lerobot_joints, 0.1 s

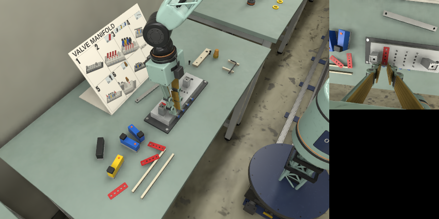R joints 61 42 103 8 47 -156, 411 -605 947, 0 21 -98, -100 1 0, 23. Torso joints 151. Camera 969 -280 1733, -52 -35 -78, -56 83 0
{"j1.pos": 60.7, "j2.pos": 41.8, "j3.pos": 102.6, "j4.pos": 8.3, "j5.pos": 46.6, "j6.pos": -156.3, "grip.pos": 13, "t1.pos": 151.5}

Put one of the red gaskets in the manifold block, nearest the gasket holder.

{"j1.pos": 60.7, "j2.pos": 41.8, "j3.pos": 102.7, "j4.pos": 8.3, "j5.pos": 46.5, "j6.pos": -156.3, "grip.pos": 21, "t1.pos": 151.5}
